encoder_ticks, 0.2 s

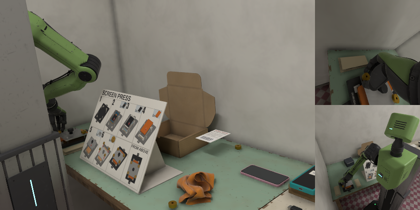R joints -34 41 111 -68 88, 262 -415 52, -4 6 -100, 46 -88 -8, 23, tips 15 28 124, 24 67 125, 6 66 125, -10 43 56. Torso joints 809. Base. Camera -1047 456 528, 60 -76 -26, -80 -60 -10
1658,2511,3312,1269,3052,23,15,28,124,24,67,125,6,66,125,-10,43,56,809,0,0,2048

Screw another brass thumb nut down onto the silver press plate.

1561,2600,3290,1558,2888,20,16,30,124,24,64,125,6,64,125,-10,40,66,809,0,0,2048
